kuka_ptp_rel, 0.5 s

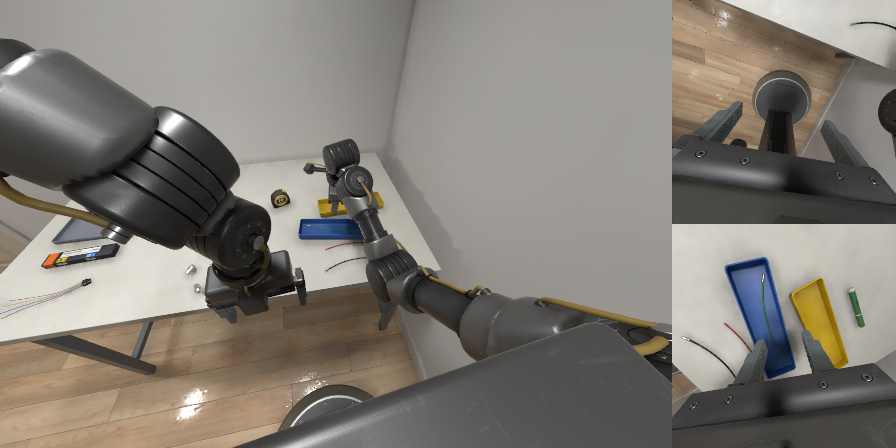R joints 43 -6 -9 86 -3 -112 -61, 664 -161 143, 29 1 -96, 92 -27 28, 50. L joints 139 -1 -119 136 -36 17 -137, 313 53 249, 0 0 -100, 0 -100 0, 110. Torso joints 741. Camera 127 -21 636, 65 -18 -74, -26 -97 0

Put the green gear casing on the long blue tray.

END
